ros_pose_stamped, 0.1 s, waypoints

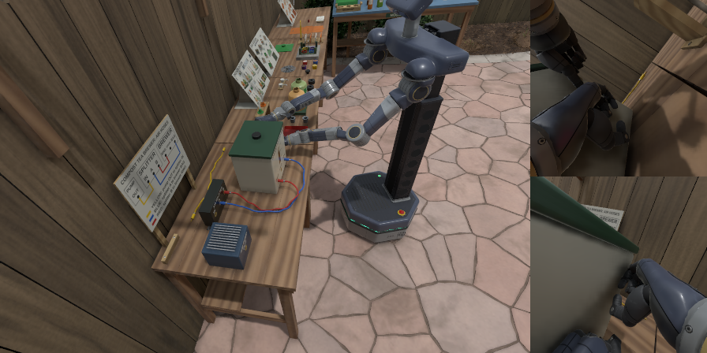R 794 -6 968, 58 43 -69, 75 4 66, 5, tips 17 32 106, 18 59 106, 6 44 74, -10 40 66, -21 39 60. L 747 -8 846, 69 11 -71, -69 37 -62, 14, tips 17 -26 107, 17 -68 107, 7 -43 74, -9 -40 67, -23 -39 61. Base. Camera 762 1223 1868, 2 -71 -71, -98 12 -14
right_pose: {position: {x: 0.7936, y: -0.0064, z: 0.9675}, orientation: {x: 0.579, y: 0.713, z: 0.383, w: 0.097}}
right_gripper: {position: 0.0046}
right_thumb: {thumb_x: 0.0172, thumb_y: 0.0319, thumb_z: 0.1061}
right_index: {index_x: 0.0183, index_y: 0.0592, index_z: 0.1063}
right_middle: {middle_x: 0.0064, middle_y: 0.0438, middle_z: 0.0743}
right_ring: {ring_x: -0.0102, ring_y: 0.0399, ring_z: 0.0661}
right_little: {little_x: -0.0210, little_y: 0.0387, little_z: 0.0597}
left_pose: {position: {x: 0.7468, y: -0.0075, z: 0.8459}, orientation: {x: -0.535, y: 0.755, z: -0.169, w: 0.340}}
left_gripper: {position: 0.0144}
left_thumb: {thumb_x: 0.0170, thumb_y: -0.0265, thumb_z: 0.1065}
left_index: {index_x: 0.0171, index_y: -0.0682, index_z: 0.1072}
left_middle: {middle_x: 0.0065, middle_y: -0.0435, middle_z: 0.0740}
left_ring: {ring_x: -0.0087, ring_y: -0.0404, ring_z: 0.0674}
left_little: {little_x: -0.0229, little_y: -0.0390, little_z: 0.0606}
base: {forward: 0.0000, left: 0.0000, turn_left: 0.000}

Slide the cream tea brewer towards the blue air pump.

right_pose: {position: {x: 0.7928, y: 0.0380, z: 0.9635}, orientation: {x: 0.570, y: 0.731, z: 0.362, w: 0.101}}
right_gripper: {position: 0.0108}
right_thumb: {thumb_x: 0.0172, thumb_y: 0.0318, thumb_z: 0.1062}
right_index: {index_x: 0.0156, index_y: 0.0725, index_z: 0.1128}
right_ring: {ring_x: -0.0103, ring_y: 0.0399, ring_z: 0.0661}
right_little: {little_x: -0.0207, little_y: 0.0388, little_z: 0.0588}
left_pose: {position: {x: 0.7559, y: 0.0357, z: 0.8439}, orientation: {x: -0.562, y: 0.739, z: -0.191, w: 0.319}}
left_gripper: {position: 0.0151}
left_thumb: {thumb_x: 0.0167, thumb_y: -0.0254, thumb_z: 0.1066}
left_index: {index_x: 0.0166, index_y: -0.0686, index_z: 0.1072}
left_middle: {middle_x: 0.0057, middle_y: -0.0432, middle_z: 0.0736}
left_ring: {ring_x: -0.0047, ring_y: -0.0404, ring_z: 0.0664}
left_little: {little_x: -0.0262, little_y: -0.0380, little_z: 0.0603}
base: {forward: 0.0000, left: 0.0000, turn_left: -0.001}
